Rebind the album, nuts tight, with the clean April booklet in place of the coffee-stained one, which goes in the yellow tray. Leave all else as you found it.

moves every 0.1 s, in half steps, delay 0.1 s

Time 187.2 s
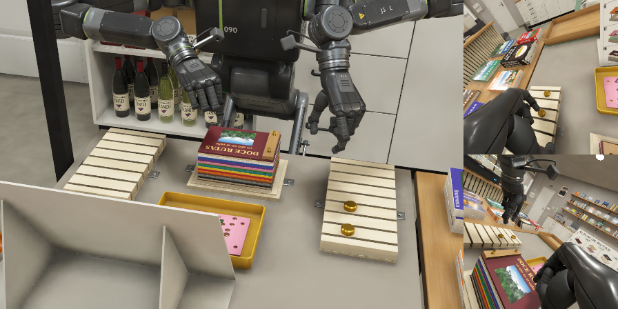C533 R498652521531588465536455418000t521544580i518546624m506543574r490540566l477539560e401621590 L550649495483598498457494590040t516492620i515417618m506456575r490460566l478461559e618592556

R525526495483480507500 L534514459504454479500t500494493i501504496
R519532494 L534532461505460482500i500504500e446498470
R512532495 L530548468504472488500t501495499i501503500e462514474
R508524497498500499500 L521552477501486494500t500499500i500501500m500500499r500500499e475522478
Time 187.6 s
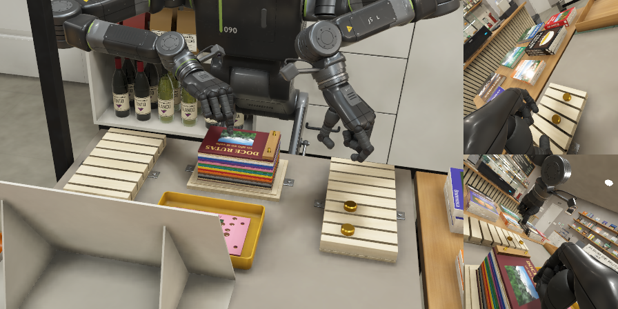C533 R504658519531585458550448431000t521544580i518546624m506543574r490540566l477539560e403626588 L559653486498600500428499570026t516482607i516426608m506456575r490460566l478461559e607590549

R503512499 L517558484t500499500i500502500
L514558487t500501500
L513558489i500501500m500500499
L513554489i500501500m500500501
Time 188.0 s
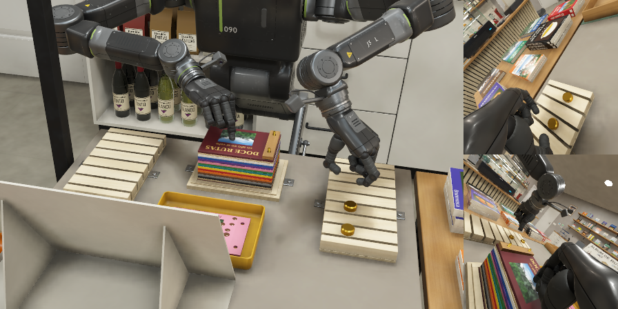C533 R504661519531585457550447432000t521544580i518546624m506543574r490540566l477539560e404629588 L562663483500600500426500567023t516480607i517428608m506456574r490460566l478461559e605595546

L509542491m500500499
L505528496t500498500i500500499m500500501r500500501
L503512499t500499500i500500499m500500499r499500500
Lr500500499l500500499
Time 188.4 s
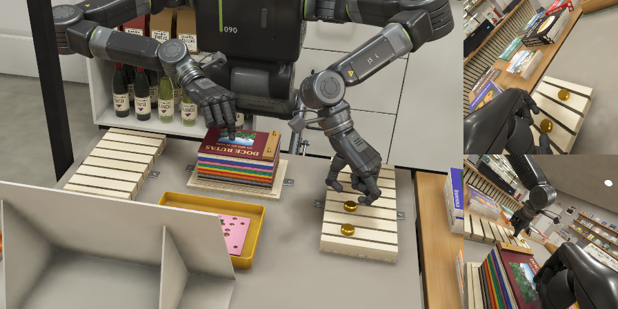C533 R504661518531585457550447432000t521544580i518546624m506543574r490540566l477539560e404629588 L564673480500600500426500567022t516480607i517429607m506456574r490460566l478461559e604600544

Lt501499500i500500501m500500501r500499500l501500500
Lm500500501r500500501
Lt500499500r500500501l500500501
R499502502
R499506502
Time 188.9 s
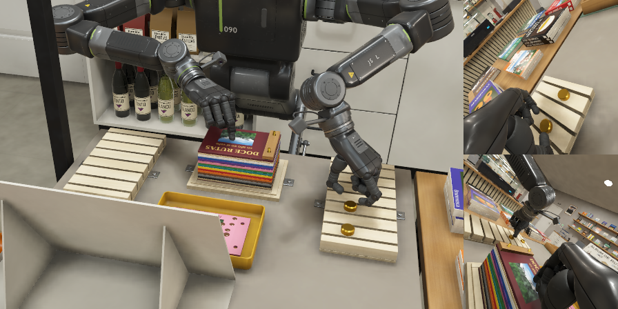C533 R504661518531585457550447432000t521544580i518546624m506543574r490540566l477539560e404629588 L564673480500600500426500567021t517478607i517428608m506456574r490460566l479461560e605600544

R501512503
R501514503
R501518503
R499522502i499502501
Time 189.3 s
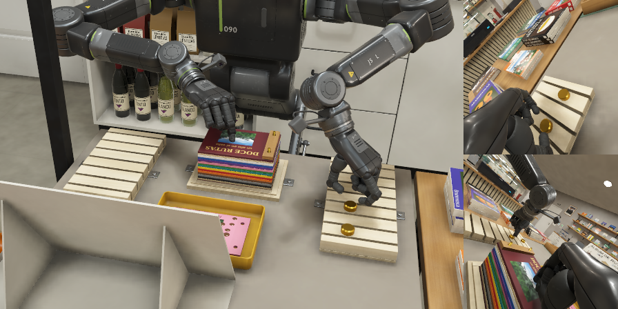C533 R504662519532584456550446432000t521544580i518547624m506543574r490540566l477539560e404631588 L564673480500600500426500567021t517478607i517428608m506456574r490460566l478461560e605600544

R500526500 L500500500501498498500
R500532500 L500500500
R501534498 L500500500500500500500
R501536498
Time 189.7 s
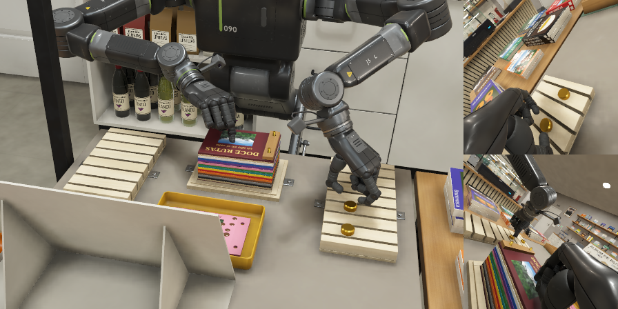C533 R504662519533583456550445433000t521544581i517550625m506543574r490540566l477539560e404632588 L564673481500600500425500567021t517478607i517428608m506456574r490460566l478461560e604600544

R502536496i500499500 L501498498
hold
Ri500497499
Ri501495498
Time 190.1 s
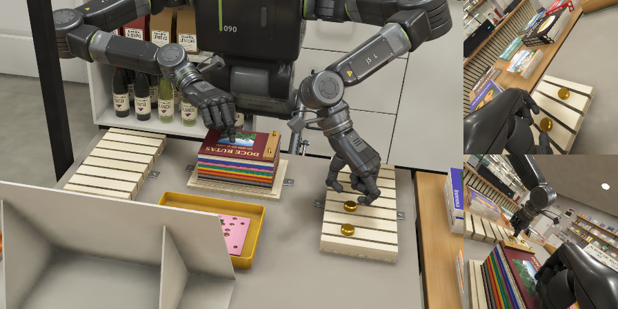C533 R504662519533583455549444433000t521544581i516552626m506543574r490540566l477539560e404633589 L564673481500600500426500567021t517478607i517428608m506456574r490460566l478461560e604600544

Ri501494498
Ri501494498 L501502498t500499500
R504540497i501494498 L501512498e496500498
L503524499i500501500e496502498
L503528499i500501499m500500499r500500499l501500499
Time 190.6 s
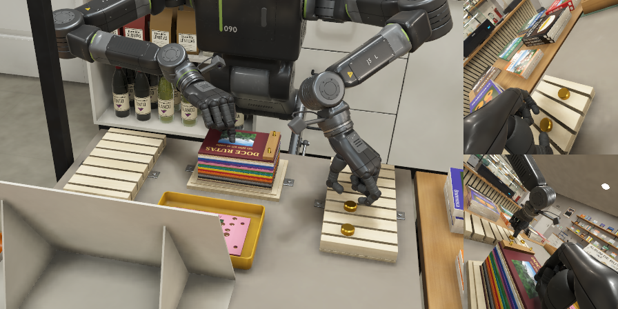C533 R504662519533583455549444433000t521544581i517550625m506543574r490540566l477539560e404633589 L564673481500600500426500567021t517478607i517428608m506456574r490460566l478461560e604600544

Ri501494498 L504528500t500499500i500501500m500500501r500500499l501500500
L503520499m500500501r499500500
Lr500500501
R501540498
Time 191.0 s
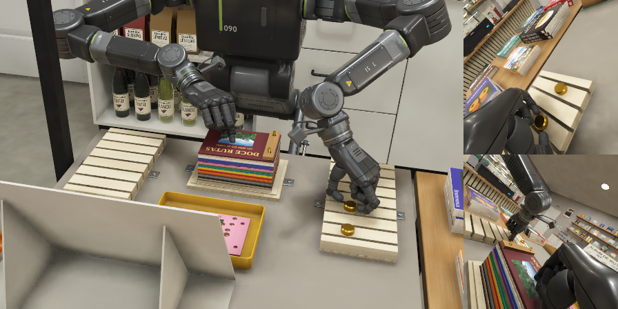C533 R504662519533583455549444433000t521544581i517550625m506543574r490540566l477539560e404633589 L564679481500600500426500567019t517477607i517430608m506456575r490460566l479461559e603602543

Ri501493498 Lm500500499
hold
L501500498
hold
Ri502491496 L503504495
Ri502490496 L504504493
hold
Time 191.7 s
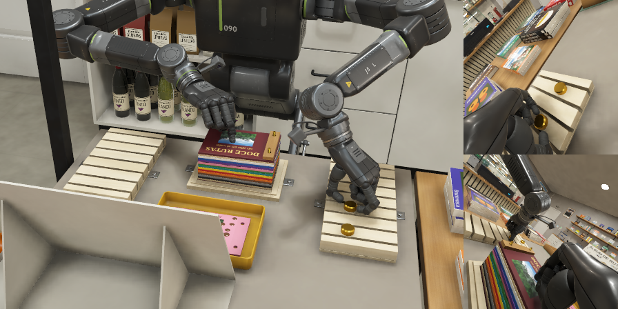C533 R504662519533583455549444433000t521544581i517551626m506543574r490540566l477539560e404633589 L564679481500600500426500567019t516477607i517430608m506456574r490460567l479461560e603602543

Ri502485494
Ri502488495
Ri502487495
Lt500498500i500502500
Ri502487495 Lt501495500i501505500
Ri502486495 Li501505500
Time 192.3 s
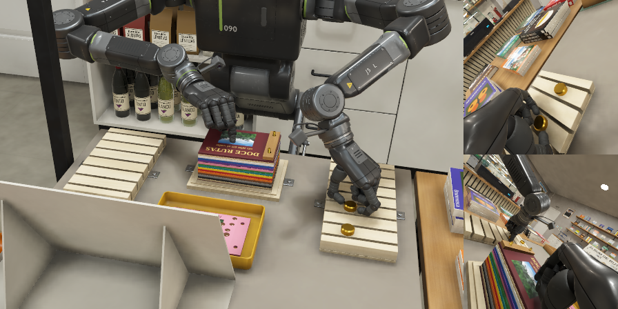C533 R504662519533583455549444434000t521544581i517551625m506543574r490540566l477539560e404633589 L565679481500600500426500567018t517476607i517430608m506456574r490460567l479461560e603602543

Li501505500
Lt500502500i500501500
Lt500499498i500504498m500500499r500500499l500500499
Ri502487495 Lt500493497i501508496m500500497r500500497l500500497
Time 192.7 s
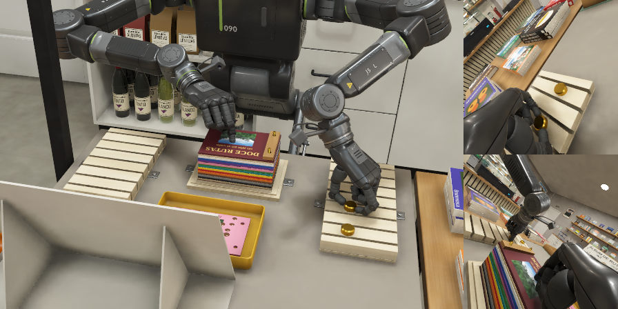C533 R504662519533583455549444434000t521544581i517550625m506543574r490540566l477539560e404633589 L565679480500600500426500567013t517473607i518435608m506456574r490460567l479461560e603602543

Lt501489496i502510495m500500497
Lm500500497r500500497l501500497
Lt502489496i502511496m500500497r500500497l501499497
Lm500500497r500500497
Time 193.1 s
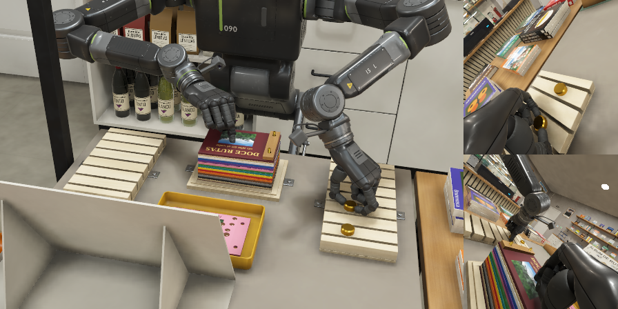C533 R504662519533583455549444433000t521544581i517549625m506543574r490540566l477539560e404633589 L565680480500600500426500567011t517472606i518436607m506456571r490460564l479461557e603602543

Lm500500497r500500497l500500498
Ri503487495 Lm500500497r500500497l500500498
hold
R502542501 Li502512494m500500497r500499498l500499498
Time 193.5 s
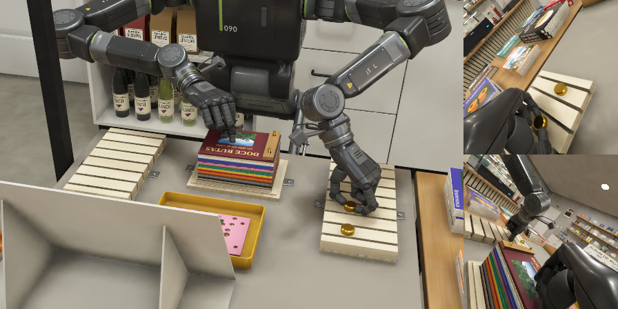C533 R504662519533583455549444433000t521544581i517549625m506543574r490540566l477539560e404633589 L565680480500600500426500567010t517471606i518436608m506456567r490460560l479460554e603602543

Ri497487494
Ri495486494
Ri495487494 L503492499m500499499r499499499l500499499
Ri496486493 L503480499
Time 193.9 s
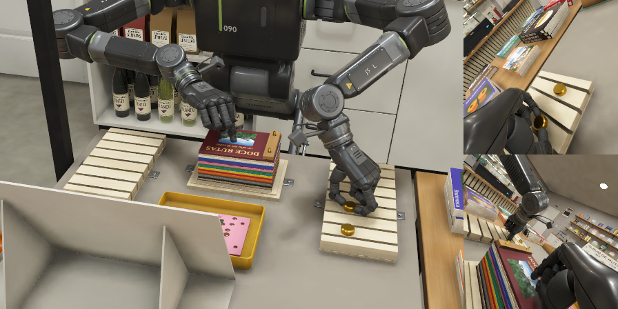C533 R503662518533583455548444433000t521544581i524549625m506543574r490540566l477539560e404633589 L564680480500600500426500567010t517471606i518436608m506456564r491459558l479459552e603602543

L490458506
L471440517m500499499r500499499
L448426527
Re506516496 L434422536e470454501
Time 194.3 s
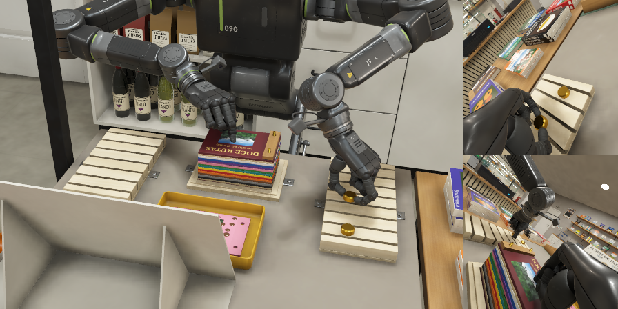C533 R505662519533583455549444433000t521544580i517546624m506543574r490540566l477539560e404633589 L563672482500600500426500567011t517471606i518436608m506455563r490458557l478458551e604599544

L422430543e461456498
L414444550e447462493
Ri502489495 L407466554e438474489
L402484555e431486485
